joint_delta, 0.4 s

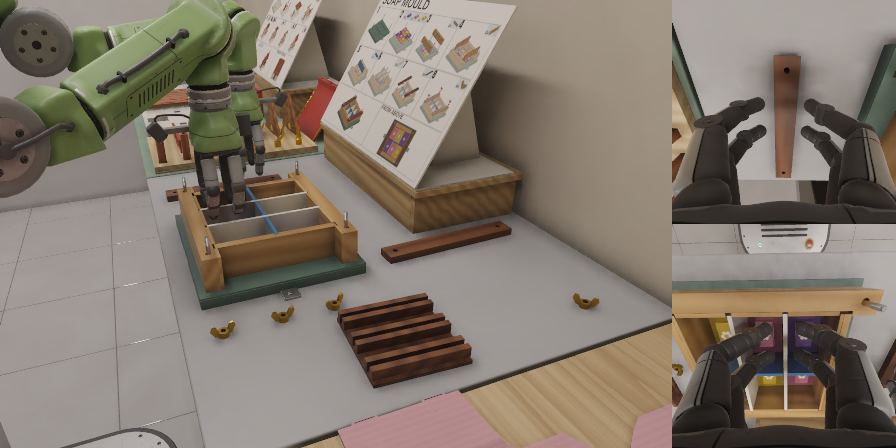R joints -34 -10 23 97 124 142 68, 367 -6 74, 0 0 -100, -1 100 0, 26, tips 18 -21 146, 18 21 146, -18 20 146, -18 -19 146. L joints 3 -20 54 63 140 119 -134, 455 218 47, 0 0 -100, -1 -100 0, 43, tips 19 29 146, 18 -29 147, -18 -29 147, -18 29 147. Torso joints 790. Base. Camera 256 -749 407, 33 83 -45, 93 -38 -1

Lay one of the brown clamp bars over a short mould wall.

R555500604448401621346518t500491500i500510500m500510500r500490500 L500501499499500500500499t500500500i500500500m500500500r500500500 B500500500
